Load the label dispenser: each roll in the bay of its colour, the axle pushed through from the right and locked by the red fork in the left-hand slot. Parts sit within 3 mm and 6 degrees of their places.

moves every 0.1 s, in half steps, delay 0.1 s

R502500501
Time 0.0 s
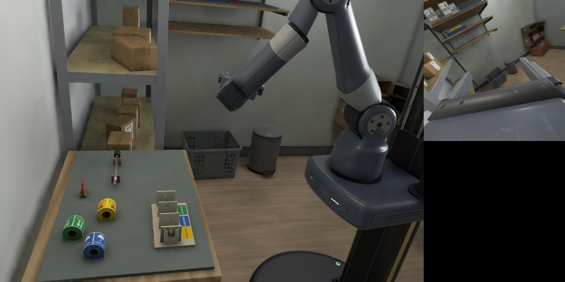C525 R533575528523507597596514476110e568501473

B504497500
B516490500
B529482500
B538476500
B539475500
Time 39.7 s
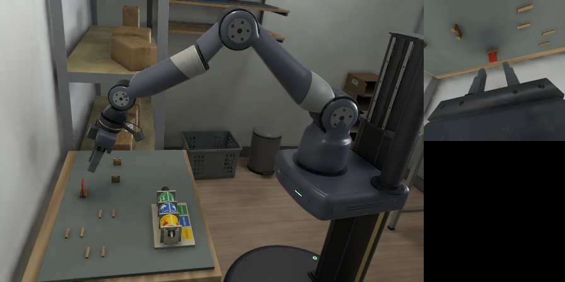C525 R424629461460591492523502403040e518527473

R486536499
R493522499
hold
R502502501
hold
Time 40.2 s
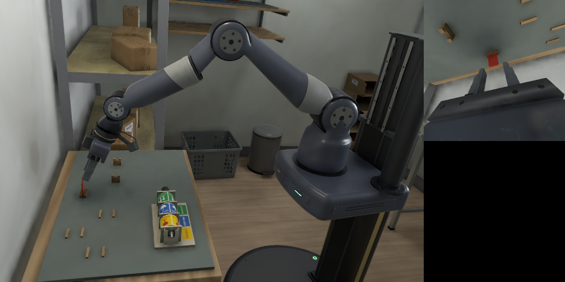C525 R421636461459591491520500402040e514534473

hold
R502500501
R497514500
R490528500
R486534499
R487530500
R493520499
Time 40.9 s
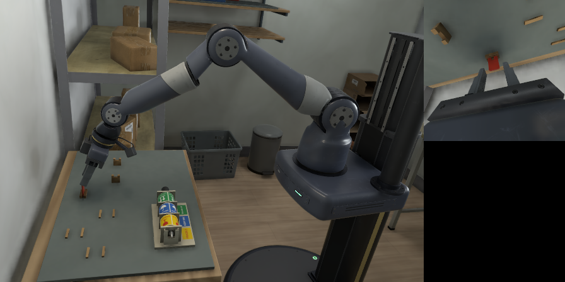C525 R418642461459591492521500402040e512539473

R496512499
hold
hold
hold
hold
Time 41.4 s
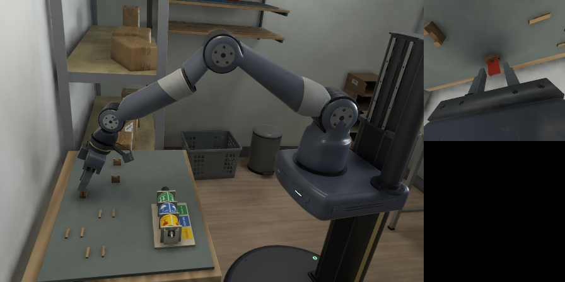C525 R417645461459591491521500402040e510542473

R502498501500500500460
hold
hold
hold
R500496500
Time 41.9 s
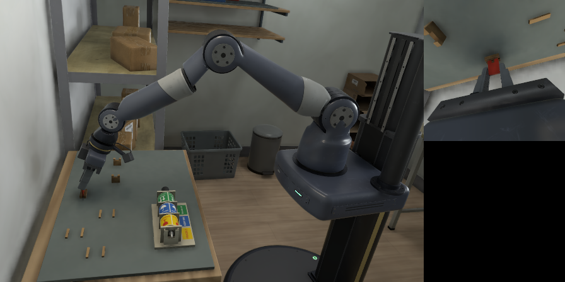C525 R417645461459591492521500402024e510542473

R503482500
R504468498
R509464495500492500500
R516468489500484500500
R526464482500476500500
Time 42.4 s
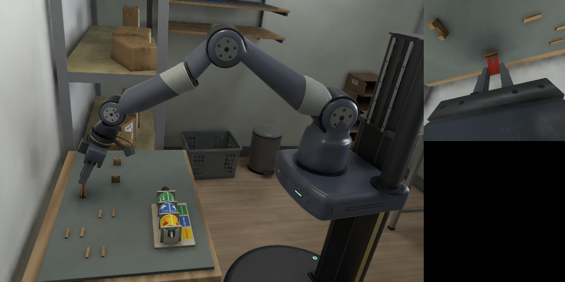C525 R418639460460591490524500403024e512539473

R537462475500468500500
R542464472500464500500
R544466469500462500500
R550472465498462499500
R555478464498462499500
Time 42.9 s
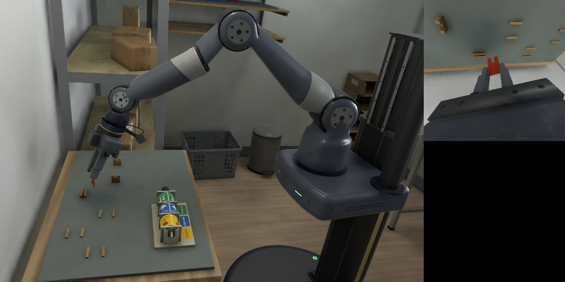C525 R428630453464591478553501415024e518528473

R561484461500462500500
R566490457500462500500
R568492454498462499500
R568492454498462499500
R569492457500462500500
